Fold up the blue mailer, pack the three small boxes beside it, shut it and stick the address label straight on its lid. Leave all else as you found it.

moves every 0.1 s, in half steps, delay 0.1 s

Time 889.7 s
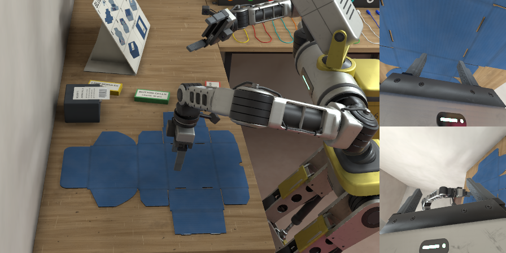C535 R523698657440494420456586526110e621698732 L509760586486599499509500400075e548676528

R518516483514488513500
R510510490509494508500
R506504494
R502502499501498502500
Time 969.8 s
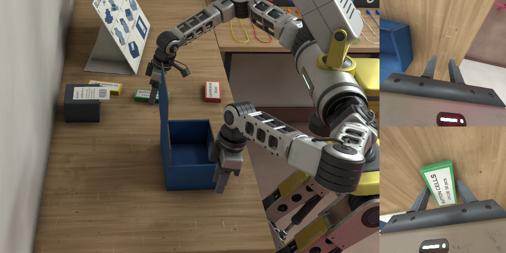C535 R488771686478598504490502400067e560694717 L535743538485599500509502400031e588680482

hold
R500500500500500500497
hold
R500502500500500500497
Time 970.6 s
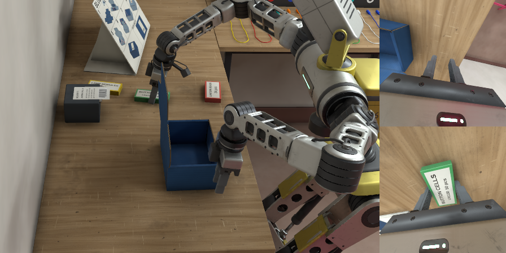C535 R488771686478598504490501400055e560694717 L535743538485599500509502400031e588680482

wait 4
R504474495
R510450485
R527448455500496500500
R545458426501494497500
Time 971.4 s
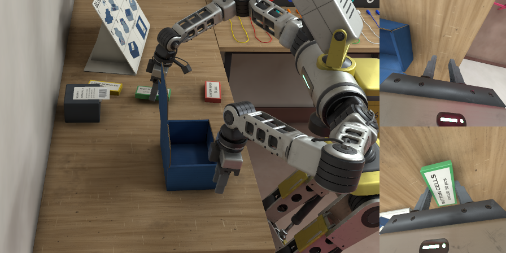C535 R489766684478598504490501400054e561692717 L535743538485599500509502400031e588680482

R554462414501494497500e495474491
R556462413501494497500e490472487
R554464414501492497500e485474481
R552464413498492497500e478476473
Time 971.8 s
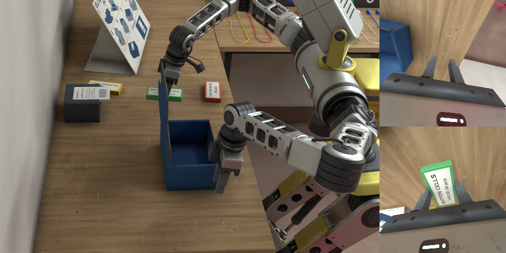C535 R500757667479598503495502400054e560687716 L535743538485599500509502400031e588680482

R550464409498494497500e473470465
R545466405499494498500
R539472404500492500500
R533474401500492500500
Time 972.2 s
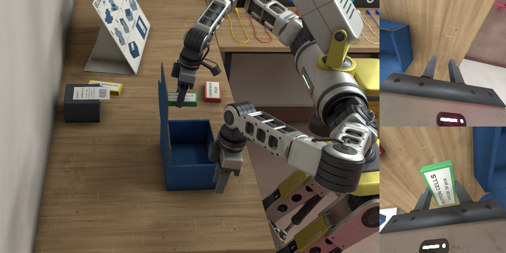C535 R511749647481598502500502400054e554681708 L535743538485599500509502400031e588680482

R529478398500494500500
R524484397498494501500
R518490395498494501500e461480412
R513494394499494503500e466482404
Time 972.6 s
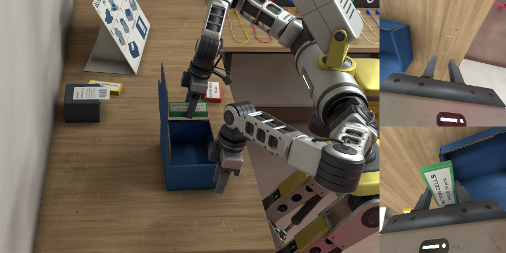C535 R518744624480598501506502400054e544676692 L535743538485599500509502400031e588680482

R509498391499494503500e471490401
R505504391498494501500e476500398
R501506393498494501500
R501508401499494503500
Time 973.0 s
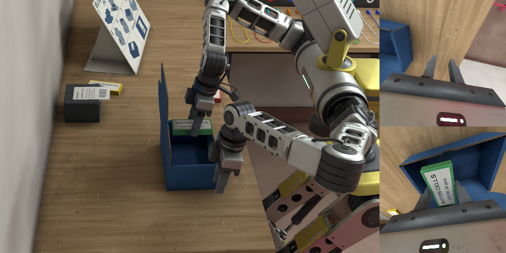C535 R520744600479598500510502401054e538673670 L535743538485599500509502400031e588680482

R500506440
R501502481
R498500501
hold
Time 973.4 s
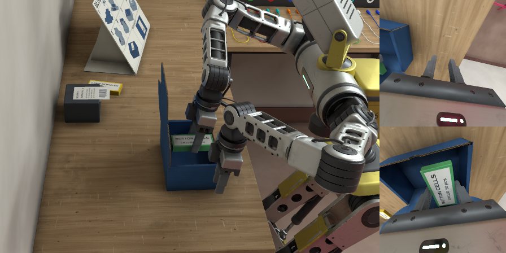C535 R520745586478598500512502401054e536675656 L535743538485599500509502400031e588680482

hold
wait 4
R498498501
hold
hold
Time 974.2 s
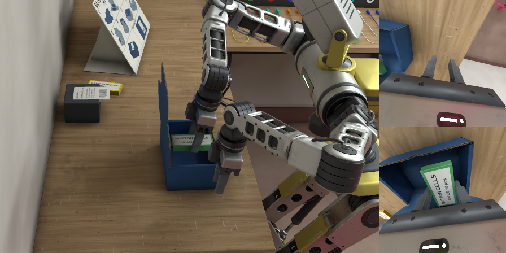C535 R520745586478598499512502401054e536675657 L535743538485599500509502400031e588680482

hold
R493528500
R487558501
R491570500
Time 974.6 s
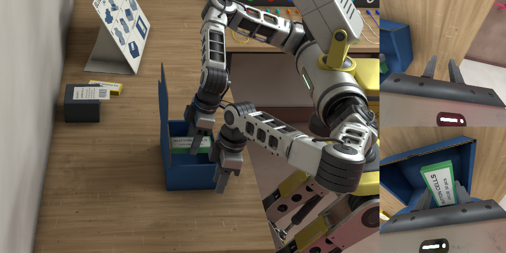C535 R519750586478598499512502401054e536676657 L536743538485599500509502400031e588680482

R496568500
R498566501
R500562500
R500546500
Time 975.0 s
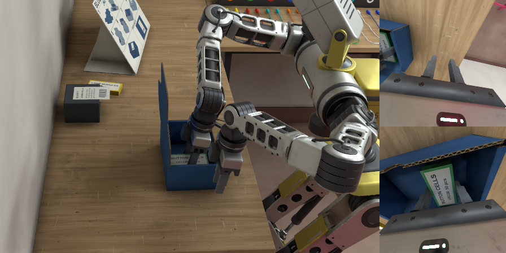C535 R518765587478598499512502401054e533685655 L535743538485599500509502400031e588680482

R500530500500500500512
hold
R500504500
hold
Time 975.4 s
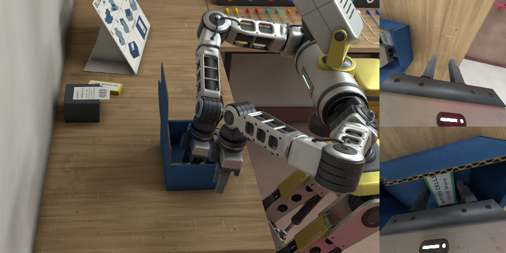C535 R518770586478598499512502401066e533689653 L535743538485599500509502400031e588680482

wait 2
R502454499499500498500
R503408501496502498500e510446517
R505394504
R506406510499504498515
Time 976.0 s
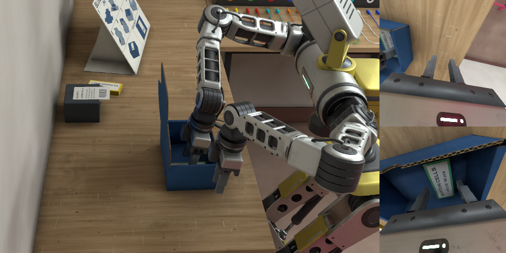C535 R518760586479598498512501401066e534683655 L535743538485599500509502400031e588680482

R509442541498518497500
R514476573500532496500
R516492585500536496500
R516496585498536497500
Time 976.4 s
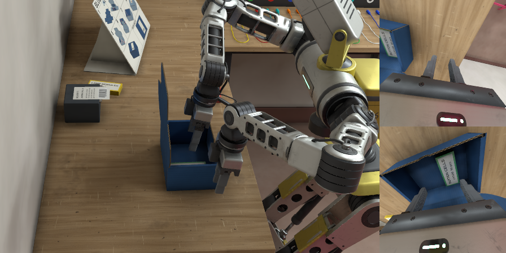C535 R520747595481598500499499400081e536675665 L535743538485599500509502400031e588680482

R516498585498536497500
R516498585498538497500e526490573
R516500585497538495500e530492573
R517502582497536495500
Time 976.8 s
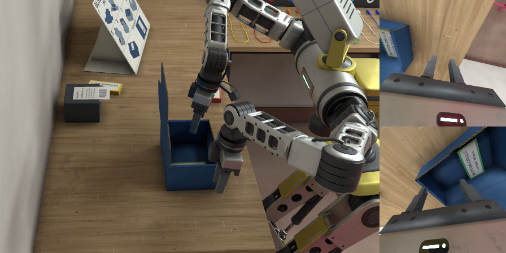C535 R524746614483599503471498404081e541673682 L535743538485599500509502400031e588680482

R517504582498536497500
R515504583496536498500
R515506583495536496500
R515508583497536495500
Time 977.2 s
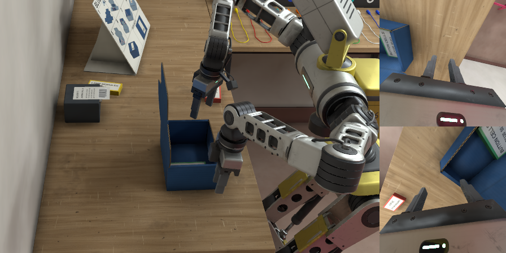C535 R527746633487599504445496417081e549675699 L535743538485599501509502400031e588680482

R517510582497536495500
R517512582497536495500e562522564
R515512583497536495500
R514512582498536497500
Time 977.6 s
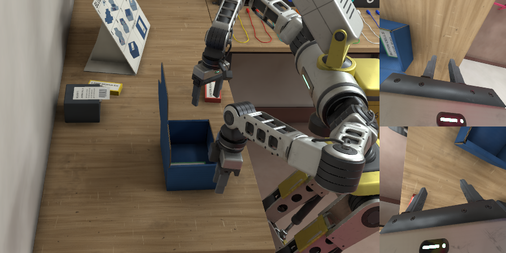C535 R531749651492600503424496435081e562680715 L535743538485599500509502400031e588680482

R517514582500536496500
R517516582499536494500
R514516582498536497500
R514516582498536497500
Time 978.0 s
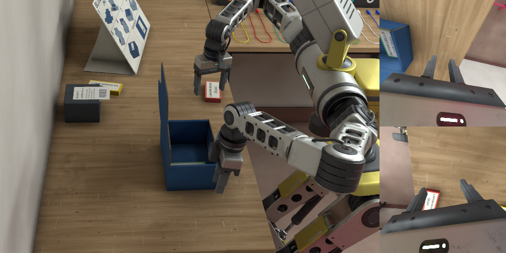C535 R535752670496600503409498459081e578690727 L535743538485599500509502400031e588680482

R514516582498536497500
R516516581498536497500
R516516581499538498500
R514514577497534499500
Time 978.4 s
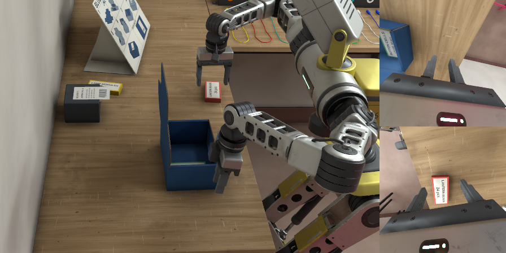C535 R538755688499600501401499486081e595701732 L535743538485599500509502400031e588680482

R509508548497520499500
R502504515
hold
R499500498
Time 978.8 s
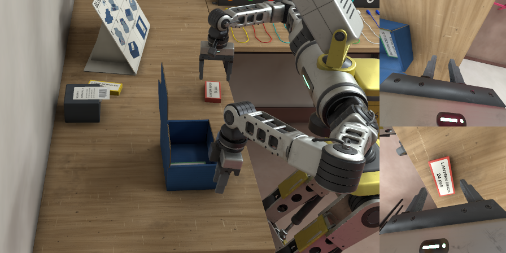C535 R540757698500600499400500502081e604706733 L535743538485599500509502400031e588680482

hold
hold
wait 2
R500534500
R500568500
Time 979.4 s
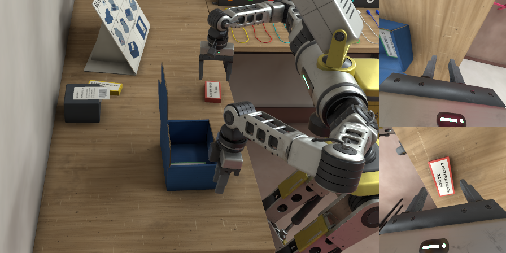C535 R540757698500600499400500502081e604706733 L535743538485599500509502400031e588680482

R500566500
R500546500
R500524500
hold
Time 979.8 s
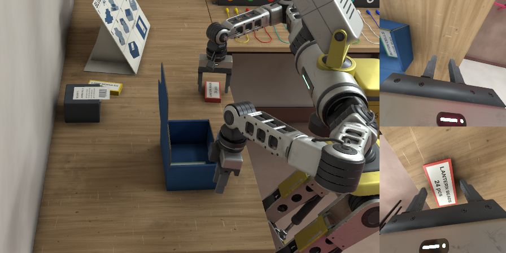C535 R540770698500600499400500502081e603705733 L535743538485599500509502400031e588680482

hold
R500498500500502500497
hold
R500500500500500500497
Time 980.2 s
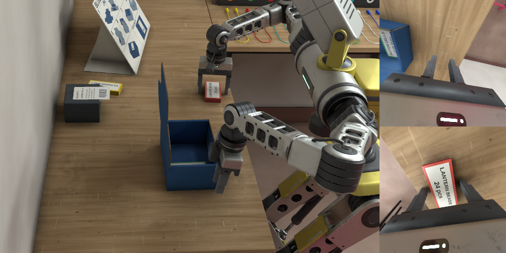C535 R540771698500600500400500503078e603705733 L535743538485599500509502400031e588680482

hold
R502500499500500500497
hold
R500500500500500500497
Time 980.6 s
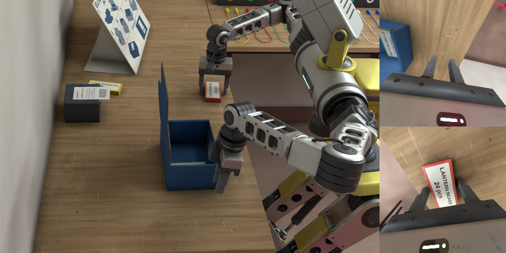C535 R540771698500600499400500503072e603705733 L535743538485599500509502400031e588680482

hold
R500500500500500500497
R500500500
R500500500500500500497
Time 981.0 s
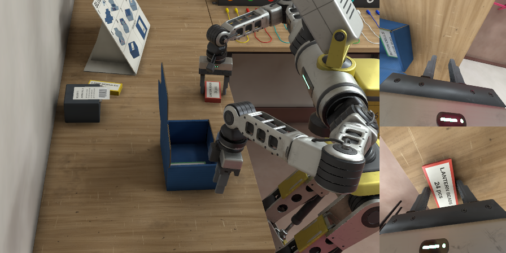C535 R540771698500600499400500503066e603705733 L535743538485599500509502400031e588680482

hold
R500500500500500500497
hold
R500500500500500500497
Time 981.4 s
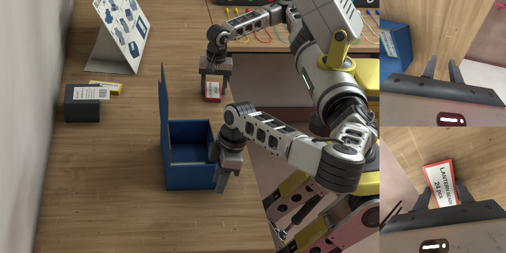C535 R540771698500600499400500503060e603705733 L535743538485599500509502400031e588680482

hold
R500500500500500500497
hold
R500500500500500500497
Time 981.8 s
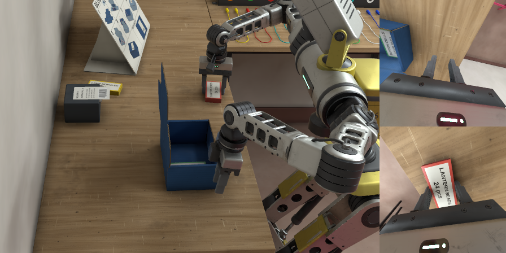C535 R540771698500600500400500503055e603705733 L535743538485599500509502400031e588680482

hold
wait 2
R498474497500498500500
R498452488501492502500
R494456465503480501500
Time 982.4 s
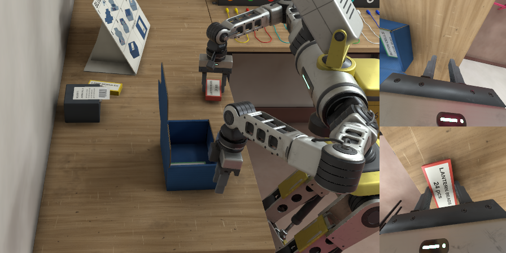C535 R540767698500600500400500501054e603705733 L535743538485599500509502400031e588680482

R489470444502470499500
R486476435502464499500
R486476435503464501500
R486476435501464502500
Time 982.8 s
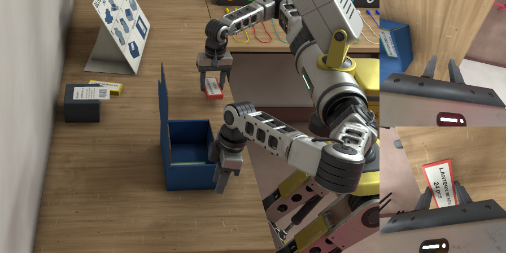C535 R538760685499600501402500478054e594701732 L535743538485599500509502400031e588680482

R486476435500464500500
R487476434500464500500
R486474435499464503500
R486476435499464503500
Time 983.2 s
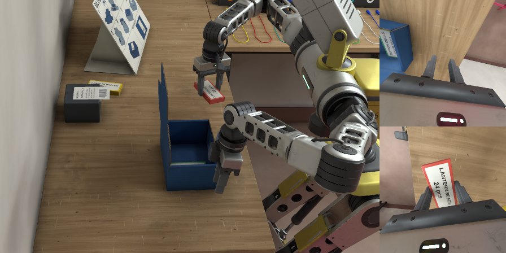C535 R535755671498600502412499452054e580694728 L535743538485599500509502400031e588680482

R485476433501464502500e438466464
R485478433501462502500e438464457
R485478433501464502500e445464456
R485480433502464503500 L500500500
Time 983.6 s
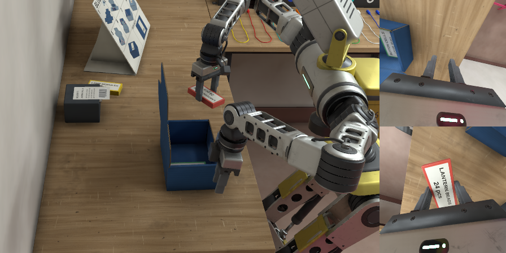C535 R531750656496600502429499429054e566687720 L535743538485599500509502400031e588680482

R485480433502464503500
R485482433501464502500
R482484432501464502500
R482486432501464502500
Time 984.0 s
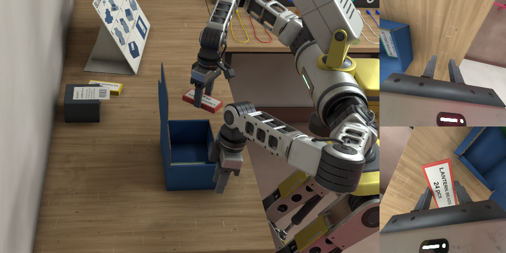C535 R528746641494600502452499412054e555681709 L535743538485599500509502400031e588680482

R482488432501464502500
R481490430501464502500e464486440
R481492430499464503500e467490438
R479496431499464503500e471496441
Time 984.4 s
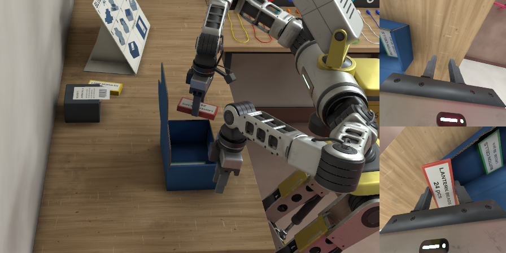C535 R523743625492600501478500402054e545678696 L535742538485599500509502400031e588680482

R478498430499464503500e471500438
R479500427499464503500e474502434
R480502433499466503500
R486502460501478502500
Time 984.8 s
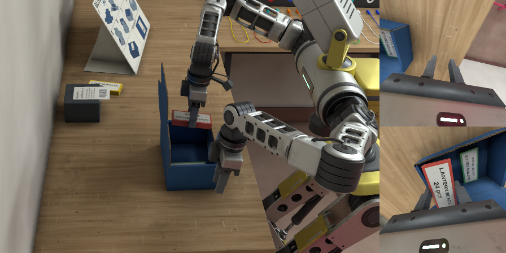C535 R519743610490600499506500400054e539677682 L535743538485599500509502400031e588680482

hold
hold
hold
hold
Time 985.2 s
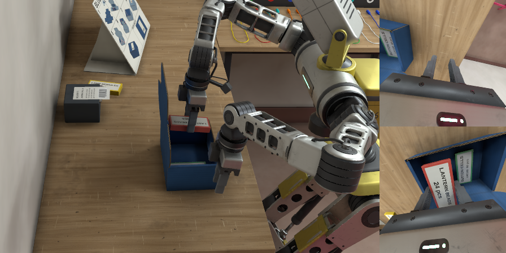C535 R517743606490599499512500401054e537678677 L535743538485599500509502400031e588680482

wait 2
R495532499
R489566497
R492580498
R497578499
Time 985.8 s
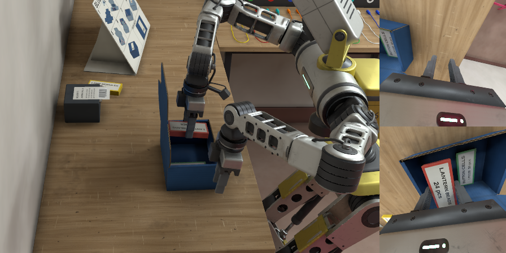C535 R516750606490599499512500401054e536682676 L535743538485599500509502400031e588680482

R500568500
R498556501
R498542501
R500530500498500501512
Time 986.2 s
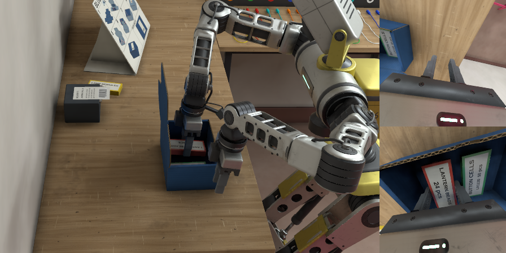C535 R516766606490599499512500401054e534690674 L535743538485599500509502400031e588680482

R502516499
hold
hold
R501454502e506468506
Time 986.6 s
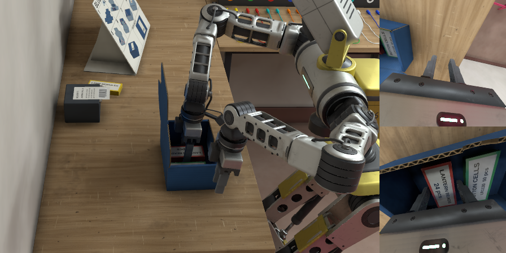C535 R516770606490599498512499401066e534692674 L535743538485599500509502400031e588680482

R501408502
R501396506500502500503
R500408516501502502516
R489436550501502506500
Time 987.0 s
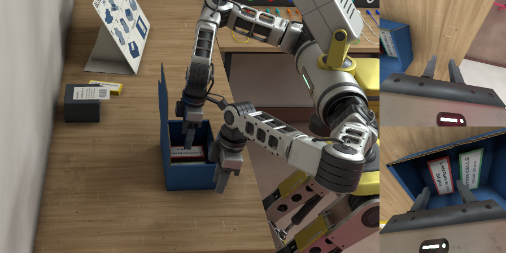C535 R516754607489599498511499401069e536684677 L535743538485599500509502400031e588680482

R479466584500506509500
R470488600501508511500
R463498600502506512500e539500577
R457506598502506512500
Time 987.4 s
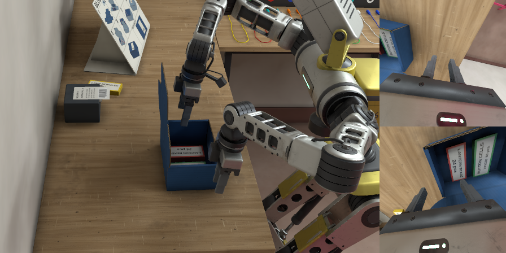C535 R512745623483599499508500400082e542680691 L535743538485599500509502400031e588680482

R453512596502506512500
R450518593503506514500
R446518591505506513500
R441518591502506512500
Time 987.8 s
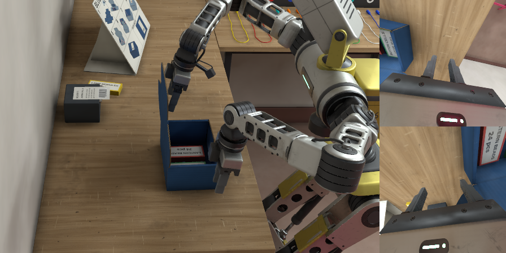C535 R502747644473596502503503400082e551683705 L535743538485599500509502400031e588680482

R440518588501506513500e529516534
R438518584501506513500e520514523
R433514580501506513500e514516517
R428514580499506514500e509516511
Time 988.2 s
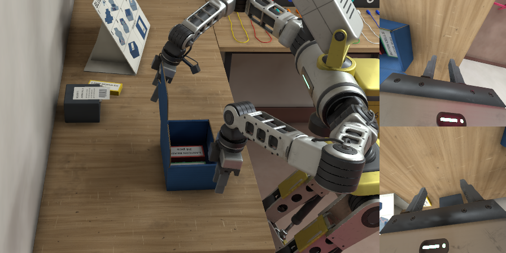C535 R488751663464593504498504400082e557687713 L535742538485599500509502400031e588680482

R426510577499506514500
R424508573499506514500
R420506569497506515500
R415506565497506515500
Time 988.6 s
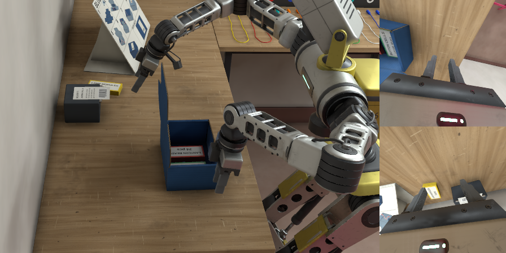C535 R472754681455589505493503400082e557691714 L535743538485599500509502400031e588680482

R409506559497506515500
R403506548500506516500
R408506537500506516500
R444504518
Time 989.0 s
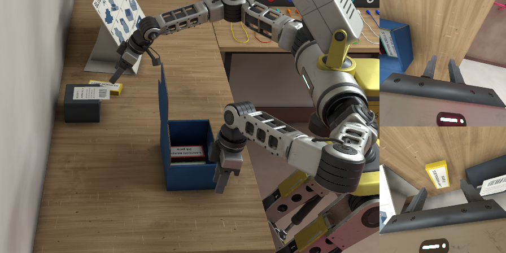C535 R452755695445584507489500401082e551695708 L535743538485599500509502400031e588680482

R481502504500502504500
hold
R498498497
hold
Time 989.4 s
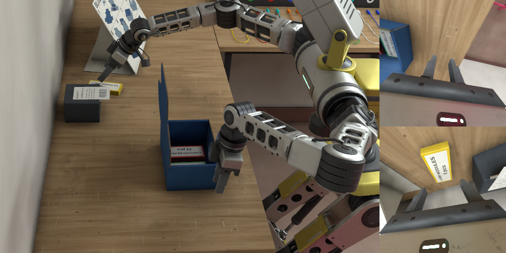C535 R445756697442581508487500401082e547698704 L535743538485599500509502400031e588680482

hold
hold
R497536499
R497568499
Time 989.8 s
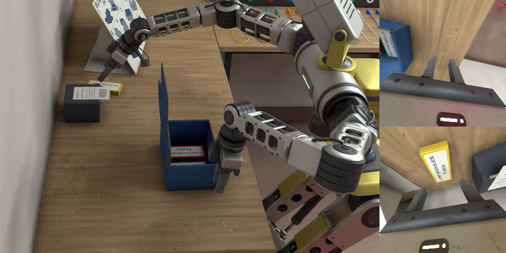C535 R445756697441581508487500401082e547698704 L535743538485599500509502400031e588680482

R497568499
R497546499
R500524500
hold
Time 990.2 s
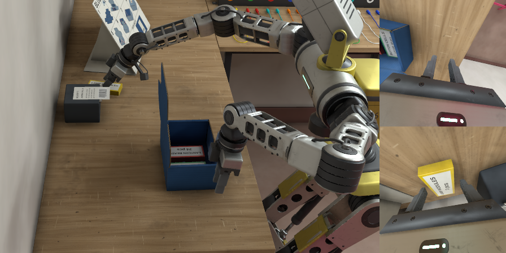C535 R444769697442581508487500401082e545704701 L535743538485599500509502400031e588680482

hold
R500500500500500500497
R500500500
hold
